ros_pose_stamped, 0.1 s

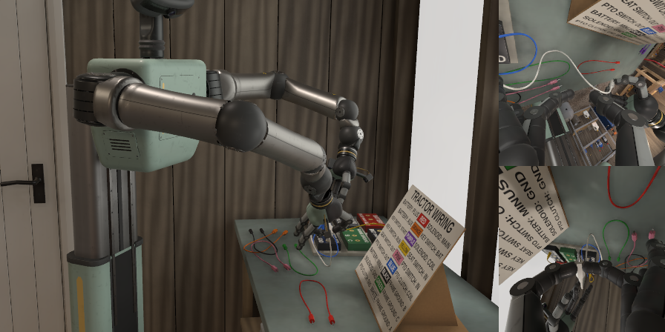R 485 198 148, 1 64 -77, -91 -32 -28, 5, tips 0 -15 129, 23 91 138, 0 8 131, -23 91 138. L 463 349 194, 0 -62 -79, 54 -66 52, 21, tips 0 20 145, 23 -103 129, 0 -18 147, -23 -96 135. Base. Camera 846 -1203 606, -39 90 -19, 92 40 1
right_pose: {position: {x: 0.4850, y: 0.1980, z: 0.1481}, orientation: {x: -0.791, y: 0.508, z: 0.180, w: 0.289}}
right_gripper: {position: 0.0053}
right_thumb: {thumb_x: 0.0000, thumb_y: -0.0150, thumb_z: 0.1290}
right_index: {index_x: 0.0230, index_y: 0.0910, index_z: 0.1377}
right_middle: {middle_x: 0.0000, middle_y: 0.0080, middle_z: 0.1309}
right_ring: {ring_x: -0.0230, ring_y: 0.0910, ring_z: 0.1378}
left_pose: {position: {x: 0.4629, y: 0.3494, z: 0.1942}, orientation: {x: 0.906, y: 0.267, z: -0.093, w: 0.314}}
left_gripper: {position: 0.0207}
left_thumb: {thumb_x: 0.0000, thumb_y: 0.0200, thumb_z: 0.1449}
left_index: {index_x: 0.0230, index_y: -0.1028, index_z: 0.1286}
left_middle: {middle_x: 0.0000, middle_y: -0.0184, middle_z: 0.1466}
left_ring: {ring_x: -0.0230, ring_y: -0.0956, ring_z: 0.1351}
base: {forward: 0.0000, left: 0.0000, turn_left: 0.000}

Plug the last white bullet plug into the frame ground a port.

right_pose: {position: {x: 0.4855, y: 0.1978, z: 0.1480}, orientation: {x: -0.791, y: 0.508, z: 0.180, w: 0.289}}
right_gripper: {position: 0.0000}
right_thumb: {thumb_x: 0.0000, thumb_y: -0.0130, thumb_z: 0.1280}
right_index: {index_x: 0.0230, index_y: 0.0911, index_z: 0.1376}
right_middle: {middle_x: 0.0000, middle_y: 0.0039, middle_z: 0.1287}
right_ring: {ring_x: -0.0230, ring_y: 0.0911, ring_z: 0.1383}
left_pose: {position: {x: 0.4763, y: 0.3161, z: 0.2003}, orientation: {x: 0.915, y: 0.161, z: -0.043, w: 0.368}}
left_thumb: {thumb_x: 0.0000, thumb_y: 0.0204, thumb_z: 0.1448}
left_index: {index_x: 0.0230, index_y: -0.1023, index_z: 0.1292}
left_middle: {middle_x: 0.0000, middle_y: -0.0188, middle_z: 0.1465}
left_ring: {ring_x: -0.0230, ring_y: -0.0999, ring_z: 0.1312}
